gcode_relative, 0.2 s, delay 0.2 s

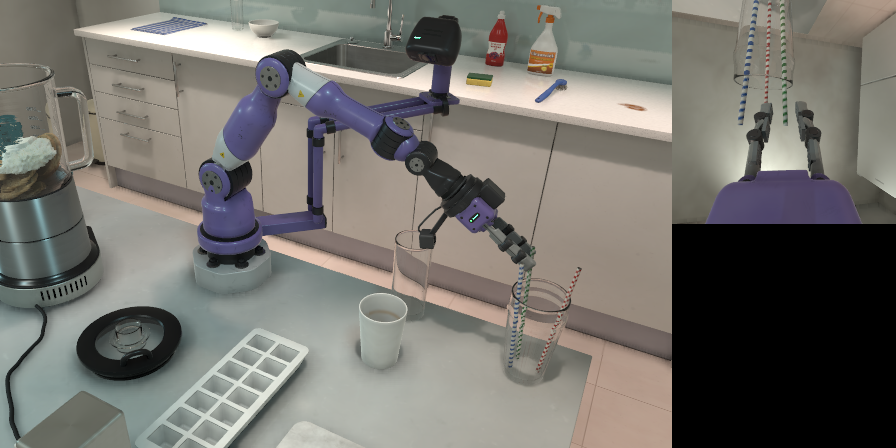R 345 393 192, 49 64 -60, -83 55 -9, 28. Camera 964 -86 649, -83 25 -49, 28 96 2

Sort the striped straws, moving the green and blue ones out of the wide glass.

G91 G1 X0.0 Y0.0 Z0.0 A0.0 B0.0 C0.0 S0.3
